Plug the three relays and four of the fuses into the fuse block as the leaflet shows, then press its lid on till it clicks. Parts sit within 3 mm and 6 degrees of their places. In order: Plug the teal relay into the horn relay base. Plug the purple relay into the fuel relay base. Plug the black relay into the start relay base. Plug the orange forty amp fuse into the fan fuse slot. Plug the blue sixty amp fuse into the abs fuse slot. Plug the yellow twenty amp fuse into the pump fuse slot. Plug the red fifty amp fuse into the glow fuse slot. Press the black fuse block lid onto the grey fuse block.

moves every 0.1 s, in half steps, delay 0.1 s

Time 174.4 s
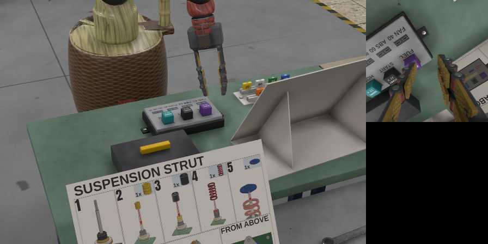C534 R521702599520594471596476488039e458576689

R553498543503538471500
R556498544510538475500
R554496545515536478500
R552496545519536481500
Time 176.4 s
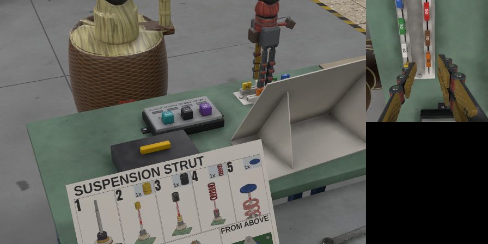C534 R557710629500600500538500408039e485586684

R500504500500500500484
R502514499
R504530501
R504538501
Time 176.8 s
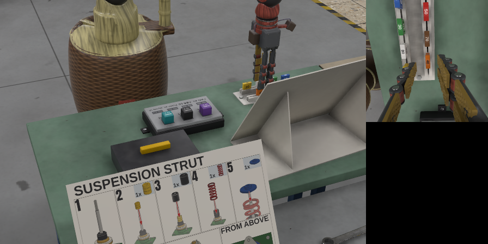C534 R557712629500600500538500408038e486587683

R501534502
R498520501
R496506501
hold
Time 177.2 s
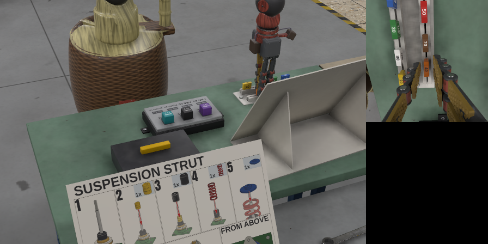C534 R558719628500600500538500408023e489590681

hold
R499496503500500500477
hold
hold
R496496501
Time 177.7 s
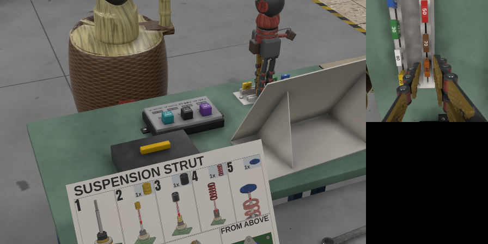C534 R558719629500600500538500408022e489590681

hold
hold
hold
hold
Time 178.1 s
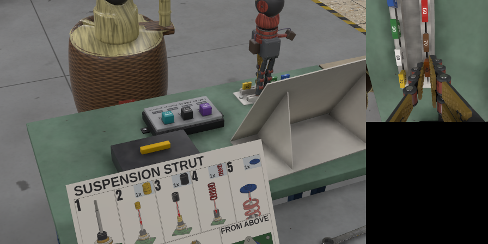C534 R558719629500600500538500408008e489590681

hold
R498486501
R498470501499500498500
R498436501497500497500
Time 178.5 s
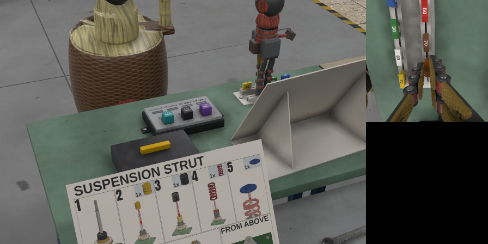C534 R558719629500600500538501408008e489590681

R491410499493500492500
R472404487483500481500
R445422475473500471500
R414450460465500468500
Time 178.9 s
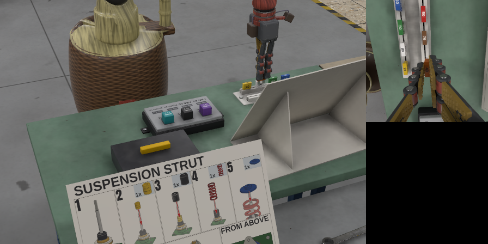C534 R556704627507600494538492408008e479582688

R394476452467502473500
R382494448479502488500
R381500446494502506500
R384500448514500523500
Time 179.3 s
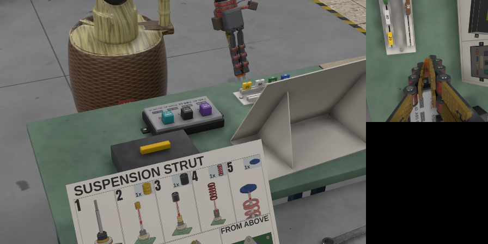C534 R536697618525593475534467412008e459573698

R388500453528500532500
R413504465535500532500
R440514479533500529500
R469534492524500519500
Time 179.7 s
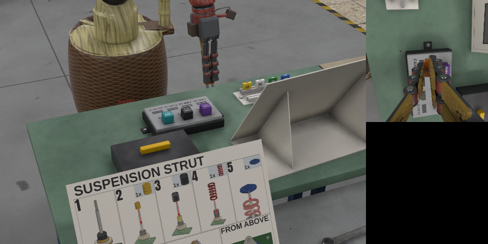C534 R515698608509599489538487408008e458575689

R487550500
R496546506
R498528505
hold
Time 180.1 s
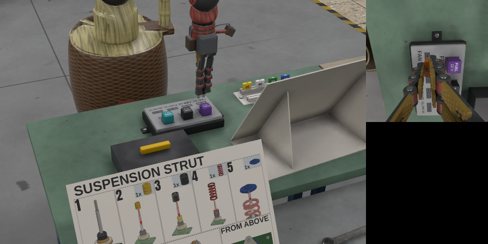C534 R511707606500600500538500408008e463579680

R498502501
hold
hold
hold
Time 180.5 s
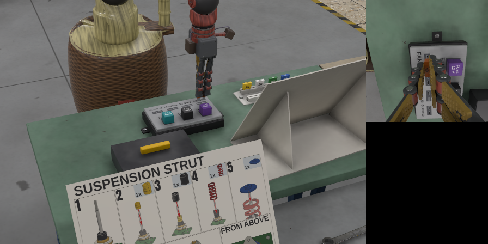C534 R511708606500600499538500408008e463580679

R499502503
R500506500502500499500
R500510500
R500508500
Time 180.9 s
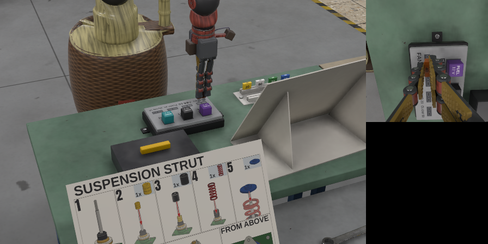C534 R511709606500600500538500408008e464580679

R498508501
R498508501500500500500
R498512501
R498514501
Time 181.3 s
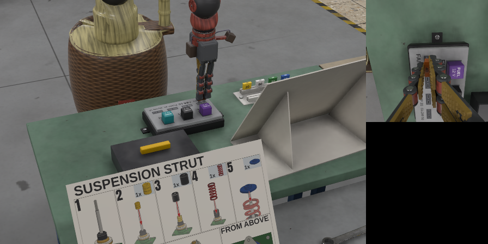C534 R511711606500600501538501408008e465581677

R498514501
R498514501
R498518501
R498522501
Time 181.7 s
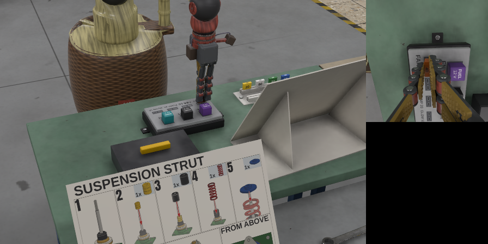C534 R512713606500600501538501408008e465582676

R498520501
R498498501
hold
hold
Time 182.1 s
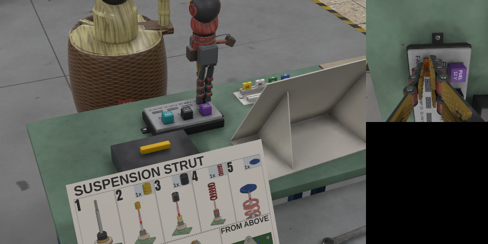C534 R512714606499600501538501408008e466583676

hold
hold
hold
R498496501
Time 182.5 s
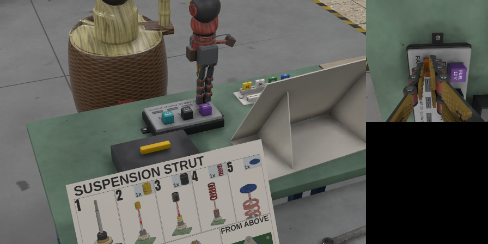C534 R512714606499600501538501408008e465582676

R498494501
hold
hold
R498494501499500498515
hold
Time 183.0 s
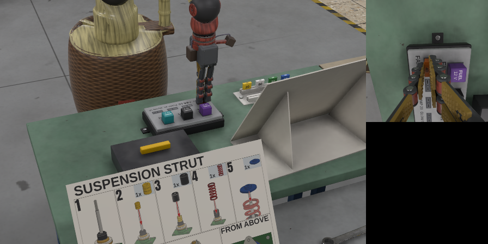C534 R512714606500600501538501408008e465582677

hold
hold
hold
hold
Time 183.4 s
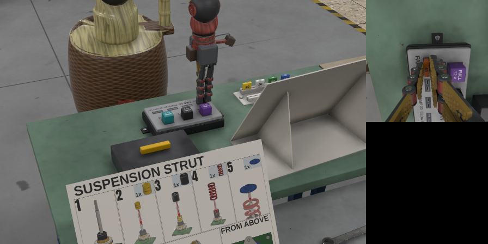C534 R512713606500600501538501408013e465582677

hold
hold
R497490503
R497478503
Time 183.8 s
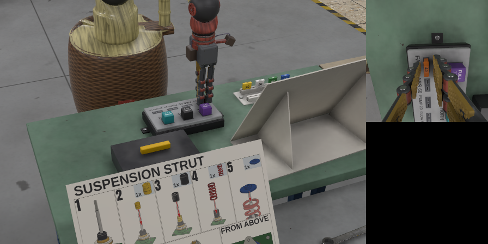C534 R512713606500600501538501408023e465582677

R499460503497500499500
R503442503495500498500
R519442512487500492500
R544462529475500483500
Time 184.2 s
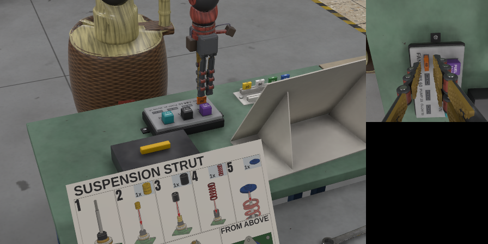C534 R512705606502600498538498408023e463579681

R571484545468500475500
R593494559465500468500
R605496563468500464500
R607498568475498466500
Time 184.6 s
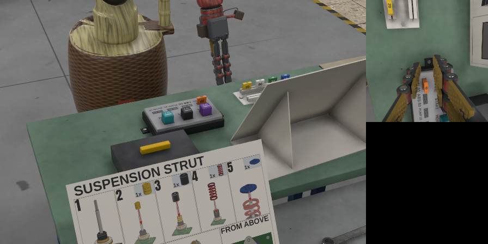C534 R528702616520595476535471411023e459574694

R609496568486498473500
R609498570498498484500
R609498570511498496500
R608498572525498510500
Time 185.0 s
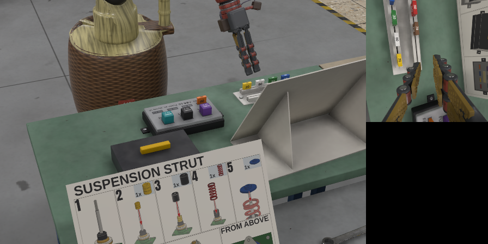C534 R551701630534589470531459414023e461574701

R606498573531498523500
R606498573533498533500
R591500566532498536500
R571500551526498533500
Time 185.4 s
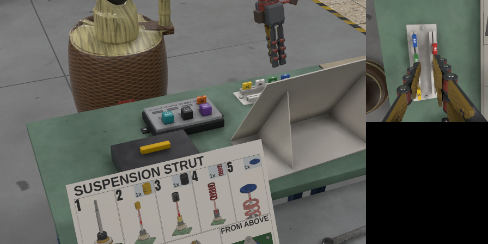C534 R572701645516598488536483408023e478579698

R541512532519500525500
R516528516512500515500
R500538506
R497532503
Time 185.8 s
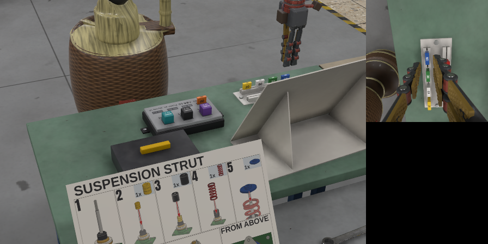C534 R580706651500600500538500407023e495588693

R499518503
hold
hold
hold
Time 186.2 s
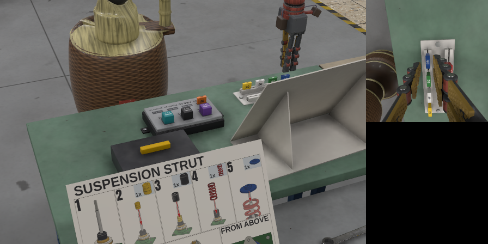C534 R580710651500600500538500407023e497590692

hold
R498504501
R497514499
R497530499
R498538501
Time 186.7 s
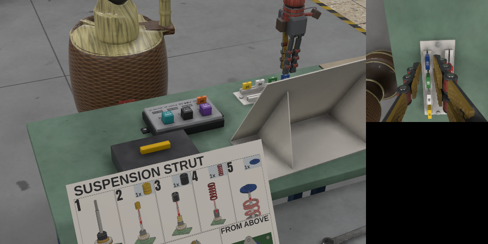C534 R580712651500600500538500407023e497591692

R498534501
R498518501
R498506501
hold
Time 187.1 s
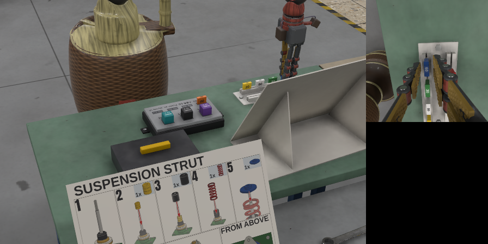C534 R581719650500600500538500407023e500594690

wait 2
R498496501500498500477
hold
R497496503500500500500
R497496503
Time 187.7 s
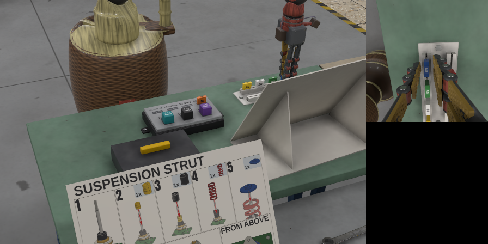C534 R581719650500600500539500408023e500594690

hold
hold
R498496501
hold
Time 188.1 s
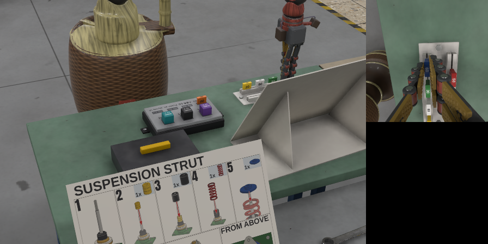C534 R580719651500600500538500408009e500594690

hold
hold
R498492501
R498482501
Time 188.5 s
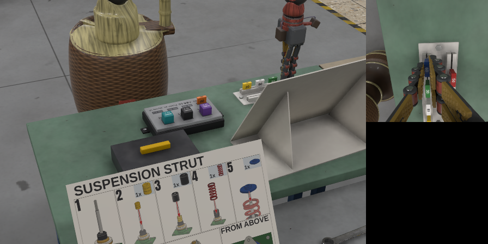C534 R581719651500600500538500408008e500594690

R498460501
R496430501499500498500
R488410496495500491500
R471408485490500482500
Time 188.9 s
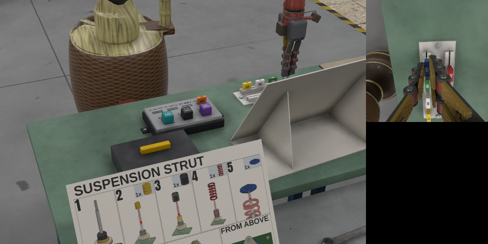C534 R580712650501600500538500408008e497591692

R447430470482500474500
R422456453479500469500
R406480444474500467500
R398492438470502468500
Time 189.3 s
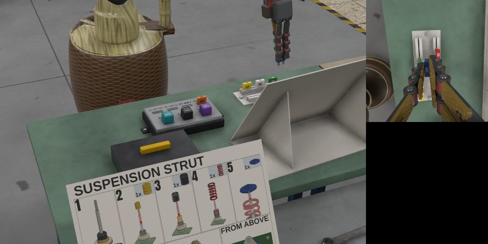C534 R571698644517598489537484409008e479579697

R396496439471502476500
R396498439476502485500
R395498437482502496500
R393498436487504507500
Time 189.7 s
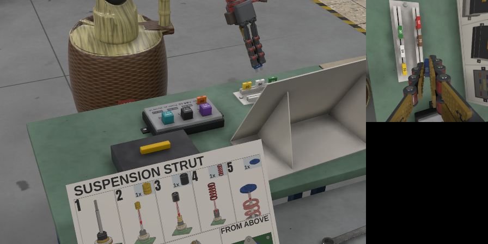C534 R550697631535589472531460414008e459573703

R391496439496504514500
R391498439505504521500
R391498439516502528500
R391498439526502531500
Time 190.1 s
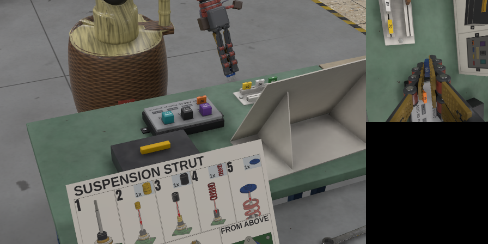C534 R529697618529590468532460414008e453572703

R395498442532502531500
R401498448533500529500
R422504460529500524500
R449514476523500517500
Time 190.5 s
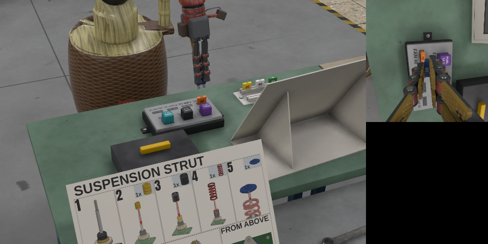C534 R508697606510599487538485409008e454574691

R473530490517500511500
R489546498
R496548499
R499536503
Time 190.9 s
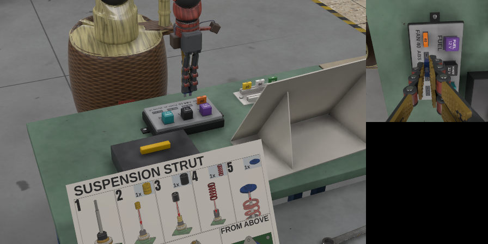C534 R501704602501600500538499408008e458578680

R499516503
hold
hold
R496498501501500502500
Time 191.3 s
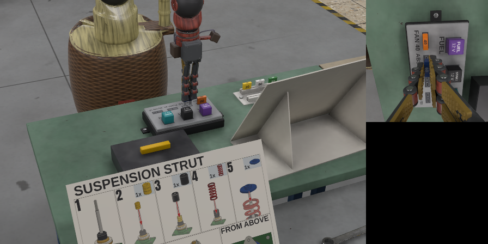C534 R501709602501600499538499408008e459580678

R496502501
R496506501503500501500
R499508503
R498508501
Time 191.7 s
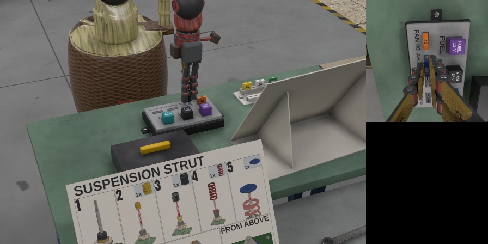C534 R501710602500600500538500408008e460580677

R498506501
R496510501
R498516501
R498514501
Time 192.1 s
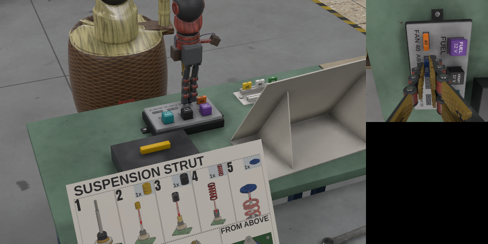C534 R501711602500600501538501408008e460581676

R498514501
R498516501
R498520501
R498522501
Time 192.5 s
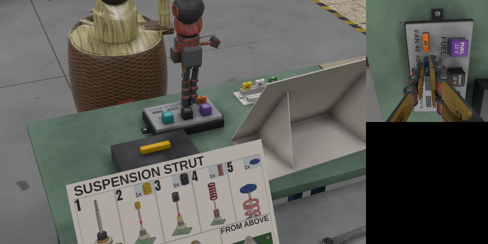C534 R501713602500600501538501408008e461582675

R496520501
R498498501500500500500
hold
hold
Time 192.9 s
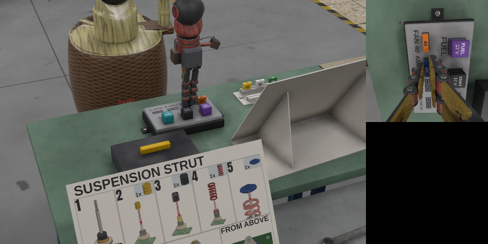C534 R501714602500600501538501408008e461582675

hold
hold
hold
R496496501
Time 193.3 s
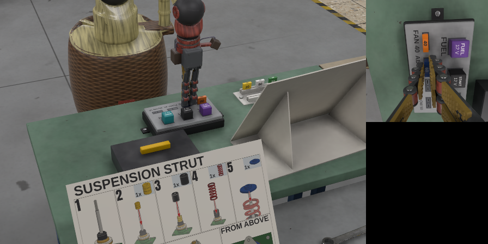C534 R501714602499600501538501408008e461582675

R496494501
hold
hold
R496494501498500501515
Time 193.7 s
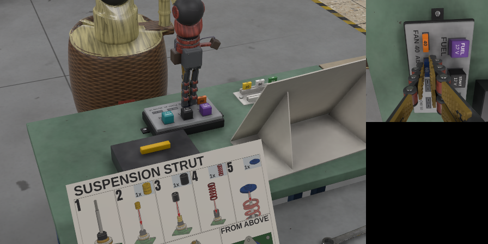C534 R501714602500600501538501407008e461582675

hold
hold
hold
hold
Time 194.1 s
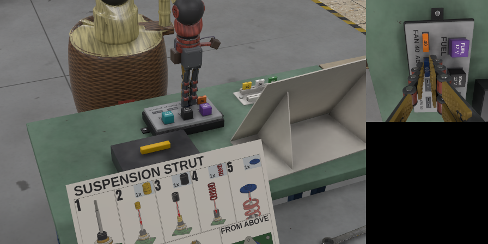C534 R501713602499600501538501407011e460581676

hold
R501498502
hold
R499492503
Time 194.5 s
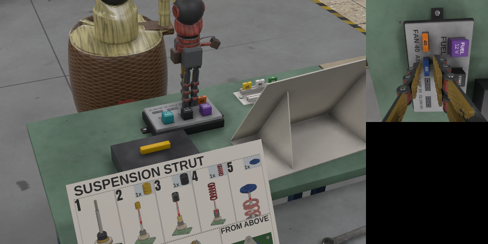C534 R501713602499600501538501407023e461581676

R497482503
R499464503499500498500
R501444502494500496500
R512440509487500492500
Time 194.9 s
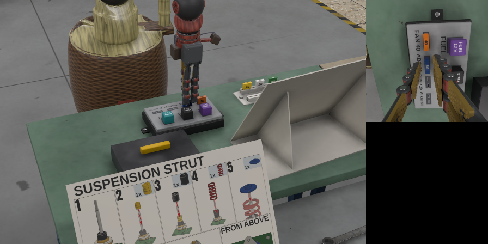C534 R501709602500600500538500407023e460580677

R529458524474500486500
R554480540465500478500
R577490556463498473500
R590494564469498473500
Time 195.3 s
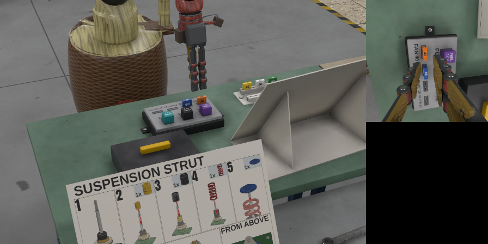C534 R509702608512597481537478410023e455574691

R596498568479498476500
R596498568495498485500
R595500572512498498500
R595498571527498512500
